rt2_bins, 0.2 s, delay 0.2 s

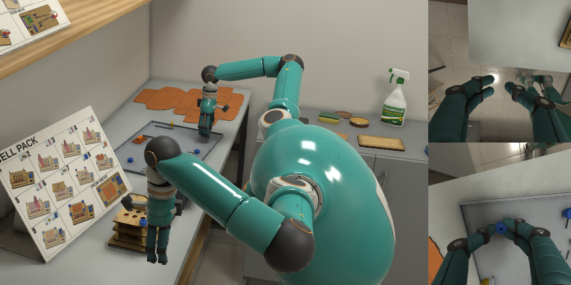R 326 -585 36, 1 1 -100, 30 95 1, 11, tips 0 -14 145, 12 14 147, -12 14 147. L 361 392 171, 0 0 -100, -8 -100 0, 17, tips 0 18 145, 12 -17 146, -12 -17 147. Base. Camera 229 1321 858, 3 -91 -41, -100 -6 6

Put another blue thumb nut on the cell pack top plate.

0 138 166 138 127 128 176 255 128 128 128 128 128 128 128 128 128 128 128 128 128 128 128 219 128 128 128 128 128 128 128 128 128 128 128 128
